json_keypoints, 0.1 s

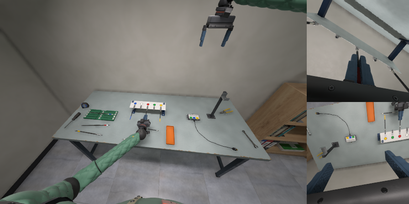R 801 -299 741, 0 0 -100, 0 100 0, 110. L 789 104 118, 99 -9 -8, 5 94 -33, 5. Camera 148 0 881, 74 3 -67, 4 -100 0
{"right": {"points": [800.9, -298.8, 860.7, 800.6, -363.7, 740.6, 800.7, -233.7, 740.7]}, "left": {"points": [669.4, 114.1, 128.0, 789.2, 115.6, 114.0, 787.9, 91.9, 122.3]}}

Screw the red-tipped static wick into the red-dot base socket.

{"right": {"points": [801.0, -297.2, 860.7, 800.8, -362.2, 740.7, 800.8, -232.2, 740.7]}, "left": {"points": [670.2, 109.6, 128.1, 790.2, 114.5, 119.4, 789.1, 94.9, 115.6]}}
